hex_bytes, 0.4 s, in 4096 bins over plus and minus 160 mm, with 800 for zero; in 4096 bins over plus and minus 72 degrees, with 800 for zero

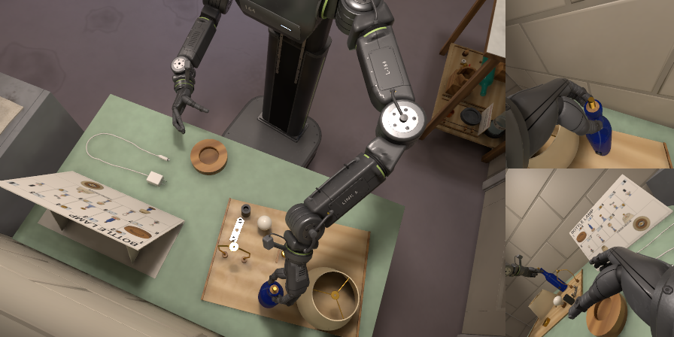R -163 984 581, 68 3 -73, -73 -1 -68, 81, tips 13 -9 104, 18 87 105, 3 88 105, -10 88 102, -24 86 87. L 73 904 65, -47 86 -19, -38 0 92, 24, tips 12 -18 105, 20 -55 106, 5 -55 106, -8 -34 56, -18 -33 50. Base. Camera 1126, 2 92 39, 100 -2 0

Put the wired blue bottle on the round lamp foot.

8008008008008008000008008008008008008008008008008008008008008008008027FC801800800800E8781A71779E7F08837D17FB8727C58017FD7DE80A7F97E7800800800
